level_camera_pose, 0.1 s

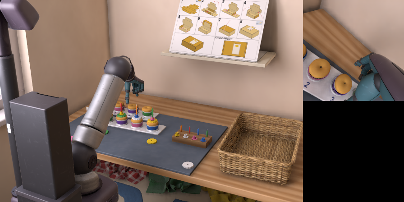R -106 733 1902, 0 100 0, 40 0 92, 70, tips 15 -12 123, 15 102 125, 7 44 74, -10 40 66, -21 39 59. Camera 830, -1 37 93, 100 2 0
R473683726500600500540500592070t500500500i500500500m500500500r500500500l500500500

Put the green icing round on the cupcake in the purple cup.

R473682725500600500539500592060t500513502i500494501l499500499
